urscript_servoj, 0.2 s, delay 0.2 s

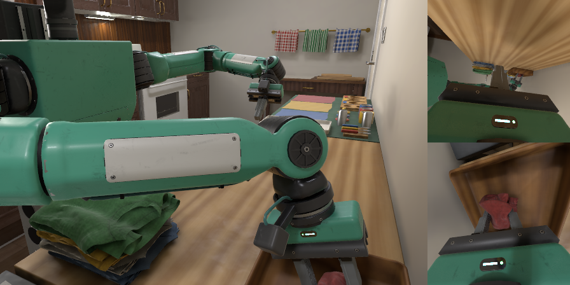R joints 88 36 -90 75 -106 72 -48, 784 -244 44, 37 0 -93, -93 0 -37, 40. L joints 109 79 -111 109 -40 66 -73, 501 318 134, 0 -77 -64, 100 1 0, 0. Torso joints 504. Base. Camera 773 -576 352, -41 85 -32, 90 43 -1
servoj([1.5311, 0.6208, -1.5662, 1.3140, -1.8462, 1.2549, -0.8305]) # right
rq_move(161) # right
servoj([1.9033, 1.3767, -1.9344, 1.8951, -0.6961, 1.1450, -1.2685]) # left
rq_move(255) # left
set_torso([0.504])
set_base([0.000, 0.000, 0.0000])

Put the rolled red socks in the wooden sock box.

servoj([1.5478, 0.5636, -1.5561, 1.1977, -1.7100, 1.4084, -0.9235]) # right
rq_move(138) # right
rq_move(254) # left
set_base([0.000, 0.000, 0.0002])
